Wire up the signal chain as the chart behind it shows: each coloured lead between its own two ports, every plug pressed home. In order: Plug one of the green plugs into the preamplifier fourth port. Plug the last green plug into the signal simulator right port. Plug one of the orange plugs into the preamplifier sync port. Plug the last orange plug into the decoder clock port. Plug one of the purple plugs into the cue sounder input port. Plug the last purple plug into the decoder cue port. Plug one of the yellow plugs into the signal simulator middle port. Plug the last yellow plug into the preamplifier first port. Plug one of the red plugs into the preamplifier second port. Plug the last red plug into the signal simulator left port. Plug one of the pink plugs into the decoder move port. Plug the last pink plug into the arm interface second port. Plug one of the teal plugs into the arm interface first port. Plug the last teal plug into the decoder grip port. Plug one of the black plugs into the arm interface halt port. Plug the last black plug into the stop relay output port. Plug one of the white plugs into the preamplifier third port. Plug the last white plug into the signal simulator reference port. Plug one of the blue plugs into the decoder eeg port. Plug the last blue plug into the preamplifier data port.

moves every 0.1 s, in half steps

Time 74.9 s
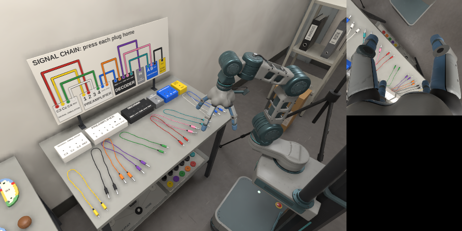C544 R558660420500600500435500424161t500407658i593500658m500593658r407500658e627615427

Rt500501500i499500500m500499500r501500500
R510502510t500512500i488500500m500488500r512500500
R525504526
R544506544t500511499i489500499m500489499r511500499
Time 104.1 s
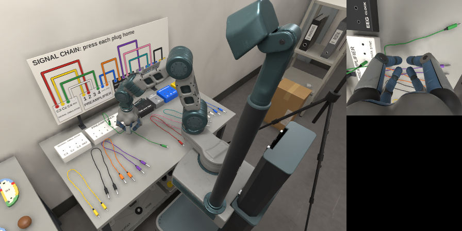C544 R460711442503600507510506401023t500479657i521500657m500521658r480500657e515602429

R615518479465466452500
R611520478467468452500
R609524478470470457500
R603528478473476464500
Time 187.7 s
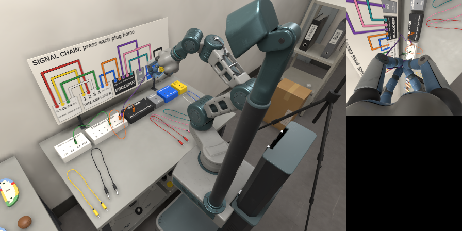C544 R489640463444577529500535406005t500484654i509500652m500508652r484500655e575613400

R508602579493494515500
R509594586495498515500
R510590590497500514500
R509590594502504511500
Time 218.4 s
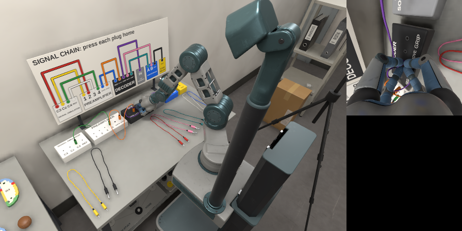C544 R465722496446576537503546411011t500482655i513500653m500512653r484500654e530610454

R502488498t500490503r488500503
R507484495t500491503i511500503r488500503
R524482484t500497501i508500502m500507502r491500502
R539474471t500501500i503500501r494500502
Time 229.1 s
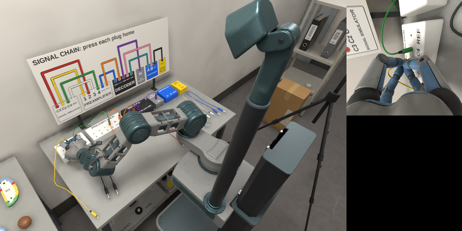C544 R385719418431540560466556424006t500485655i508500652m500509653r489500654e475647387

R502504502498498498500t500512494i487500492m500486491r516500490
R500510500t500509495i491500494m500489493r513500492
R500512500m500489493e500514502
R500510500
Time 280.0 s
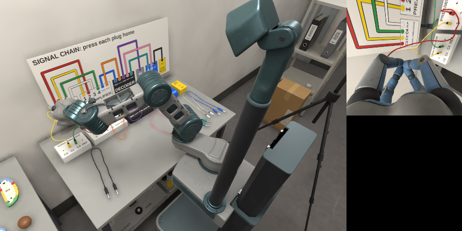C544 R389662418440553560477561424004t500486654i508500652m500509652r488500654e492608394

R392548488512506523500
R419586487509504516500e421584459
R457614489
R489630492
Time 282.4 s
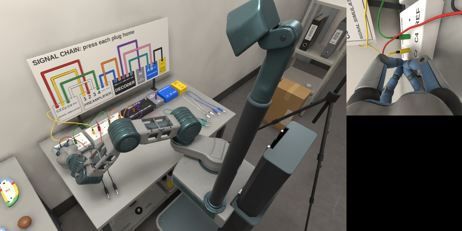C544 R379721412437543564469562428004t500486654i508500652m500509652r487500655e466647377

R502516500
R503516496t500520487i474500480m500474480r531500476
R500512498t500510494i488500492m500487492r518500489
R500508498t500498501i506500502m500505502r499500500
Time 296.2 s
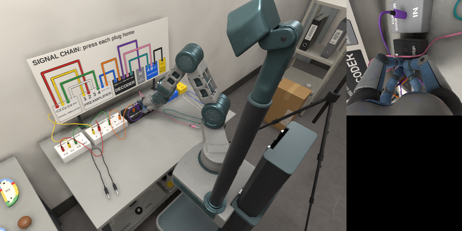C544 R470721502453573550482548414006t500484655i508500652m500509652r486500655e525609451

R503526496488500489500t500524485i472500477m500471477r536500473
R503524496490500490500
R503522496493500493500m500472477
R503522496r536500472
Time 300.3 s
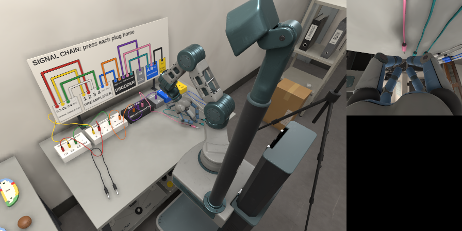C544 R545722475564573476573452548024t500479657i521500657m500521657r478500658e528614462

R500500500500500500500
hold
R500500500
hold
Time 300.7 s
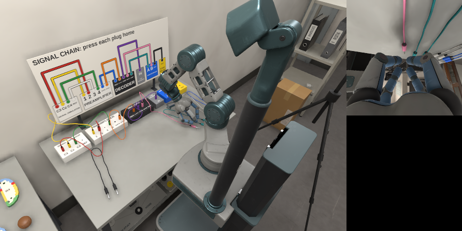C544 R546722475564573476573452548024t500479657i521500657m500521657r478500658e528615462

R500510500
R500524500
R500538500
R500542500
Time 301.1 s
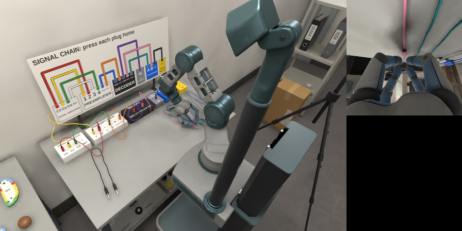C544 R546728475564573476573451548024t500479657i521500657m500521657r478500658e526617464

R500540500
R500530500
R500520500
hold
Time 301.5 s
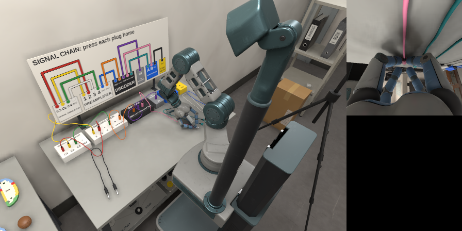C544 R546733475564573476573451548022t500480657i520500656m500521657r478500658e523621467

Rr501500500
Rt500504498i492500496m500491496r511500495
Rt500511495i482500491m500481491r520500490
R500504502t500515492i476500486m500476486r525500485
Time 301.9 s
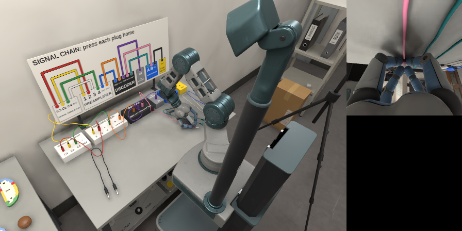C544 R546733475564573476573452548010t500482656i518500655m500511652r490500652e523621467

Rm500483490r517500490
Rt500513493i479500488m500488492r512500492
Rt500515492i476500485m500484490r515500490
Rt500523486i465500475m500474480r526500480
Rt500524485i464500473m500473479r527500479
Rt500525484i464500472m500472478r527500478
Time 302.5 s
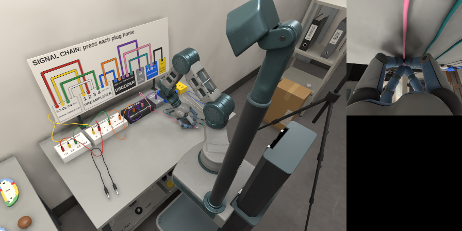C544 R546733475564573476573452548008t500483655i516500655m500509652r492500651e523622467

R500502500i464500473
hold
hold
R497480505502500502500t500521487i468500477m500476482r523500482e516488491
R493456513503500505500t500519489i471500480m500479485r520500485e528472483
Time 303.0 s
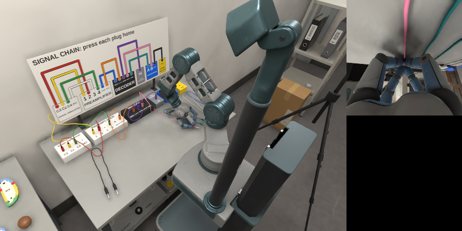C544 R545732476563574476574452547006t500484654i514500654m500509652r492500651e524621466

R488432526508502512500t500514492i477500485m500483489r516500489e550452474
R479418541514506521500t500510495i483500490m500489493r510500494
R473406554520508531500t500511495i482500489m500488492r512500493
R471400563525508538500t500512494i480500488m500485491r514500491
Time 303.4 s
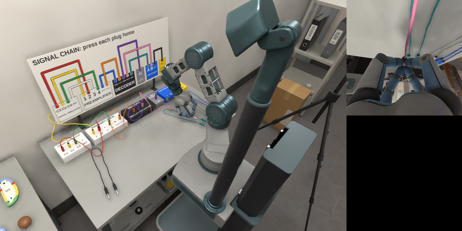C544 R541716484551584482582459541007t500484654i515500654m500510652r491500652e538609459

R470398567528510545500t500513493i479500487m500485490
R470398565531510549500
R470400565534512552500t500512494m500485491
R470402565534512552500i480500488m500486491
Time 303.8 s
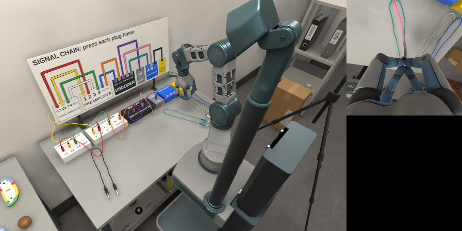C544 R533695498518598500595483527007t500484654i515500655m500510652r492500652e560599447

R471404563534512554500
R471406563534512554500
R468408567534512554500e561496462
R463412572534510554500
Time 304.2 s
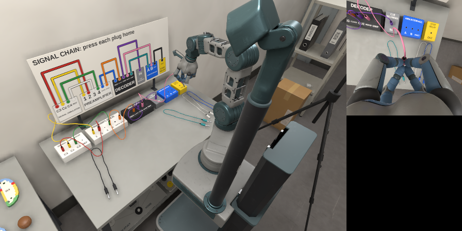C544 R526675513482595525597514518007t500484655i514500655m500510652r492500652e574597436

R457426579532510552500r513500491
R449444589531510547500
R439470598526508542500
R439498600523506537500
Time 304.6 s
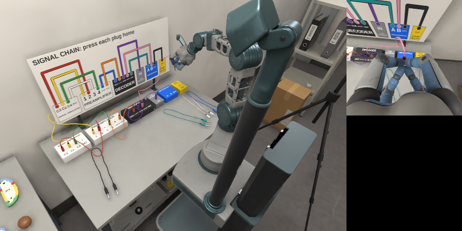C544 R515662531455577546589541518007t500484655i515500655m500510652r492500652e576597439

R447542587515504526500
R460580567509502514500
R478608536505502505500
R498622508
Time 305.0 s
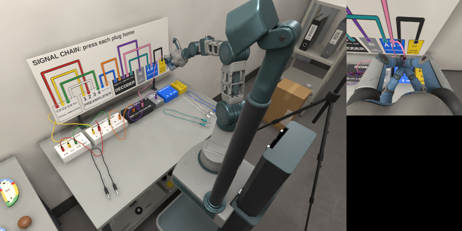C544 R506675546448567552584550519007t500484655i515500655m500510652r492500652e569601454

R510628490e490528547
R513628484
R518620483
R514604482
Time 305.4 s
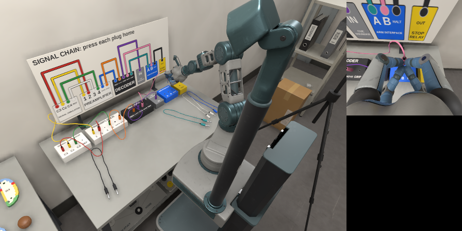C544 R509701544448567553584550520007t500484655i515500655m500510652r492500652e567607464

R511580486t500510495i484500490m500489493r510500494
R507558493t500504498i491500495m500497498r502500499
R503534496t500502499i494500497m500499500r499500500
R500514498m500499500
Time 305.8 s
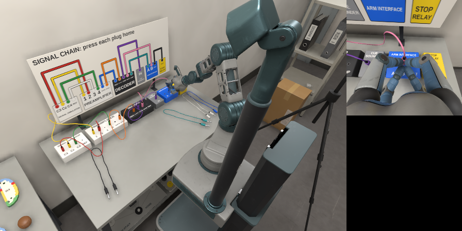C544 R510714542448567553584550520009t500484655i515500655m500511653r490500653e565612470

Rt500503499
Rr502500499
hold
hold
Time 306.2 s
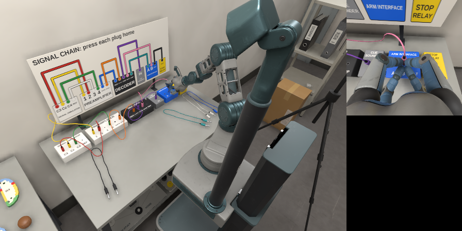C544 R510714542448567553584550520010t500483655i515500655m500512653r489500653e565613470

R500502498518496514500
R502506498532494523500
R508508500525498517500t500504498i493500497m500496498r503500499
R504506499t500506497i490500495m500494496r506500497
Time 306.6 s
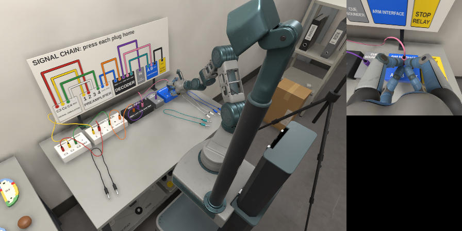C544 R511715542440553560578555529009t500483655i514500655m500512653r489500653e568618474

R498506498t500504498i493500496m500496498r504500498
R500510500t500503499i495500497m500498499r501500499
R500514500
R500512500
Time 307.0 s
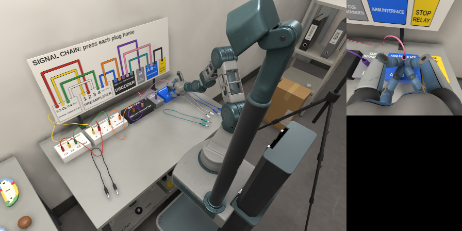C544 R511717542440552561578555529009t500483655i514500655m500512653r489500653e568619476

hold
R500502500
hold
hold
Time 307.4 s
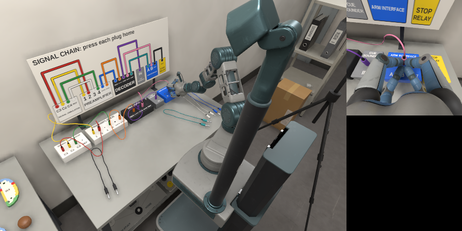C544 R510717542440552561578555530009t500483655i515500655m500512653r489500653e567620476

R500504500496500497500t500507496i489500494m500493496r507500496
R500508498491500492500t500509495i486500492m500490494r510500494
R500510500488500487500
R500510498485500485500r509500495
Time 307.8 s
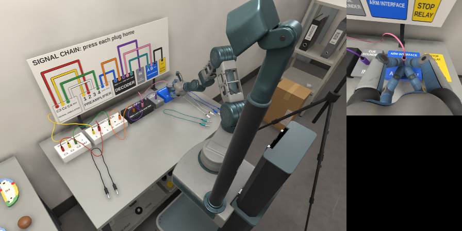C544 R511718542442558558580553527008t500484655i515500655m500511652r491500652e566618475

R502514498483500482500t500510494i484500490m500489493r510500494
R502516500481500482500t500513493i480500487m500485490r514500491
R500514500483500484500t500512493i481500488m500486491r513500492
R502516498485500485500t500513493i480500487m500485491r514500491
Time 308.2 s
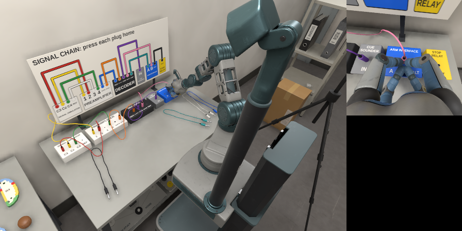C544 R511720542449570551586547522008t500484655i515500655m500510652r491500651e563615474

R502520498488500487500t500516491i476500484m500482488r517500488
R500520498490500490500t500519489i473500481m500478484r521500485
R500514502493500493500t500516490i475500482m500474481r525500482
R500510498495500495500t500518488i472500478m500471477r528500478
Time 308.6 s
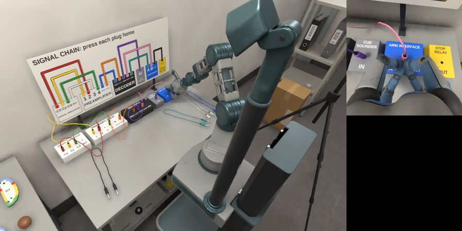C544 R511723541454576546589542519002t500489652i509500651m500510652r492500651e561616475

R500512498t500495505i506500506m500506505r493500506
R500500502500500500500m500506506
R500502502t500496504i505500505r494500505
Rt500502502i500500503m500502504r498500504
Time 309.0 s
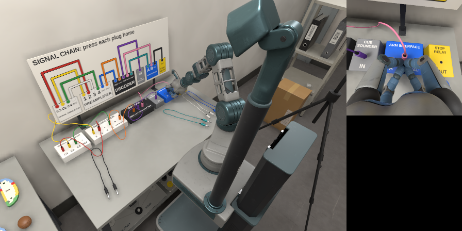C544 R511723541455577545589542519008t500485657i512500656m500511655r489500654e561615474

Ri498500502m500501503r499500503
Rt500505500i496500500m500500502r500500502
R500502502t500507499i494500499m500498501r502500501
Rt500508499i493500499m500497501
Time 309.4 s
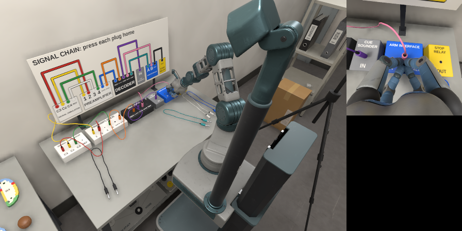C544 R512722541455577545589542519006t500486659i513500659m500511657r490500657e561615474

Rt500509498i492500499r503500501
Rm500495500r505500500
Rt500517492i480500489m500485492r515500492
Rt500528483i463500474m500469478r531500478
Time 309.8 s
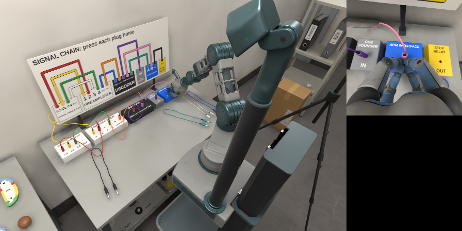C544 R512722541455577545589542519005t500487661i512500661m500510659r491500658e561614474

R497508505t500528482i463500473m500468476r531500476
R494510507t500514490i479500485m500482487r517500487
R494510507t500497496i501500495m500502496r497500496
R494510507t500489499i512500499m500513500r487500500
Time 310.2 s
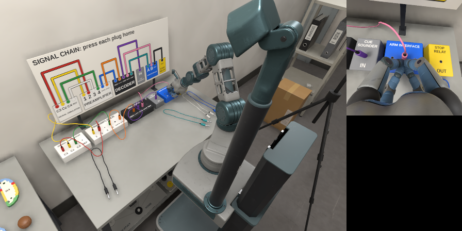C544 R512723541455577545589541519002t500489657i510500658m500510656r491500656e561615474

Rt500489501r487500502
Rt500489502i509500501m500513503
Rm500512505r489500505
Rt500498500i501500500m500512505r488500505
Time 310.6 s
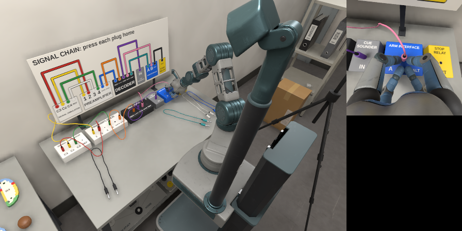C544 R511722542455577546589542519019t500477658i521500657m500515654r487500654e561615474

Rt500501500m500512506r487500506
R500506500t500502500m500513506r486500506
R496500501495502497500t500502500m500514506r485500506
R488486508482504488500m500514506r485500506
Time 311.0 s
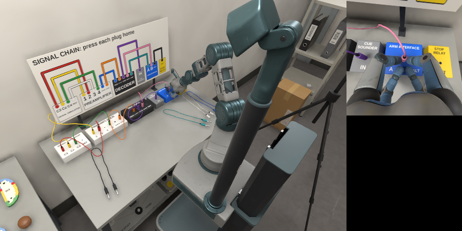C544 R511721542456579544590540517021t500479658i521500657m500519657r482500656e560614474

R483476515473508480500t500505500i495500500m500502503r497500503
R478472518470510477500t500501500i499500500m500495500r504500501
R480474516475508481500m500490498r509500499
R488486510486504489500i500500499m500491498r508500498
